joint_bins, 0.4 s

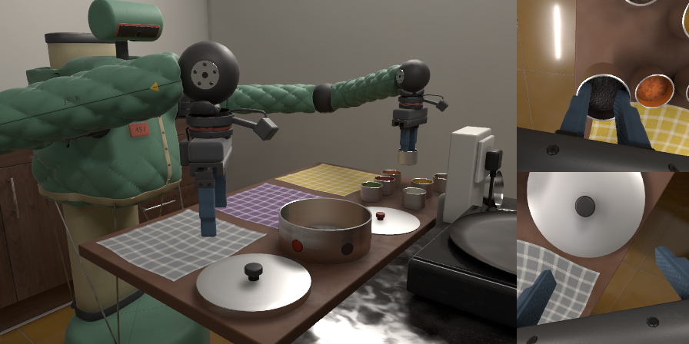R joints 94 63 -81 95 93 -102 3, 789 -471 913, 0 0 -100, 50 -87 0, 110. L joints 87 45 -75 87 87 -102 26, 880 300 873, 0 1 -100, -26 -96 0, 27. Torso joints 443. Base. Camera 1189 -958 1146, -53 81 -26, 84 54 -2

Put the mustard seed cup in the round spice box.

130 128 125 128 129 129 128 255 137 112 128 125 134 122 137 75 127 128 128 128
